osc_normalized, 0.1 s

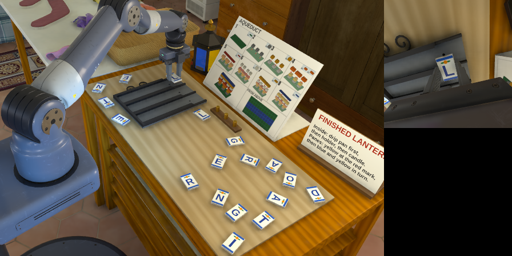R 679 185 67, -1 -1 -100, 99 -12 -1, 34. Base. Camera -203 -763 878, 56 53 -64, 72 -69 6

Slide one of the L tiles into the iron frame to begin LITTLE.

[0.013, 0.018, -0.032, 0.000, 0.000, 0.000, 1.00, 0.000, 0.000, 0.000]
